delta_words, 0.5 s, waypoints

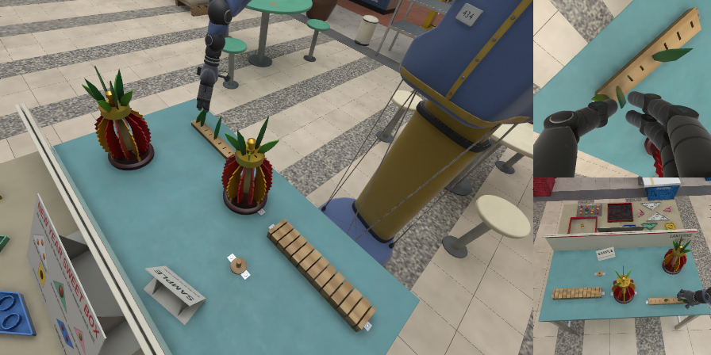R -183 692 977, -16 95 -26, -1 -26 -96, 12, tips 0 -18 177, 15 17 178, -15 16 178. Base. Camera 813, 10 76 65, 99 -13 0

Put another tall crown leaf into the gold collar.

R down 2 near 1 tipaway 0 close 8t500505500i500496500m500496500
